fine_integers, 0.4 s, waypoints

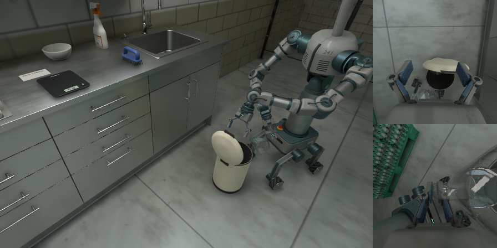R 343 97 513, -15 65 -74, 80 -36 -48, 9. L 705 131 687, 34 12 -93, 37 -93 1, 96. Base. Camera 1329 808 1441, -33 -70 -63, -92 39 5
34338,9703,51281,-21202,-11653,-2504,945,70462,13086,68682,-29771,-5677,-5676,9580,0,0,0

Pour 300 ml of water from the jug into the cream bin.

37483,8518,52605,-20116,-10011,-724,0,70459,13091,68696,-29758,-5673,-5675,9580,0,-1,-1
